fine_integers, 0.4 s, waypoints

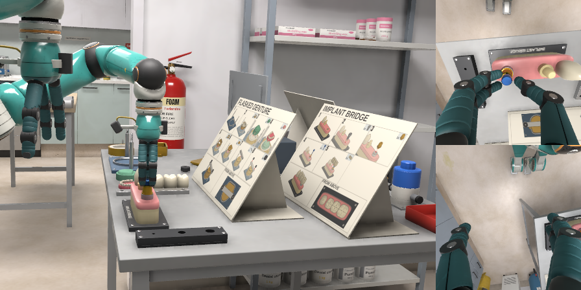R 323 -184 256, 0 0 -100, 0 100 0, 126, tips 0 -75 146, 12 74 147, -12 74 147. L 468 157 112, 0 0 -100, -5 100 0, 20, tips 0 19 145, 12 -18 146, -12 -18 147. Base. Camera 527 -964 398, 9 98 -18, 100 -8 5
32313,-18434,25608,-4,31403,-8,12610,0,-7489,14559,1152,7363,14674,-1152,7364,14674,46779,15730,11164,-751,31404,29,1972,0,1874,14509,1151,-1786,14633,-1151,-1831,14713,0,0,0

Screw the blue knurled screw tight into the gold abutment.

32304,-18437,25613,-3,31402,-7,12610,0,-7487,14560,1151,7360,14675,-1151,7360,14675,46776,15746,11145,-1152,31411,25,1283,0,1524,14509,1151,-1386,14633,-1151,-1281,14613,-9,7,1
